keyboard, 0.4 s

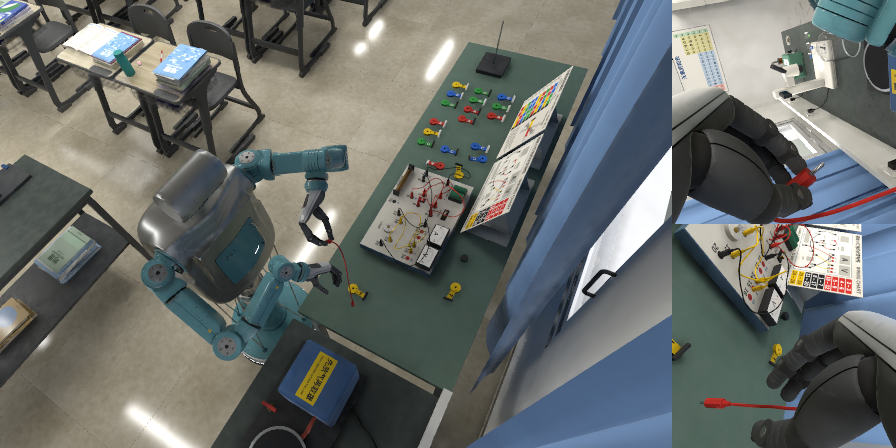R -179 1333 597, 30 89 -34, 76 0 65, 28, tips 15 25 124, 24 68 126, 6 68 126. L -151 1026 604, 51 57 -64, 78 0 62, 8, tips 15 -34 125, 24 -57 126, 6 -57 126. Base. Camera 1607, -10 84 53, 99 12 0

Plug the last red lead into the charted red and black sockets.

L> x8
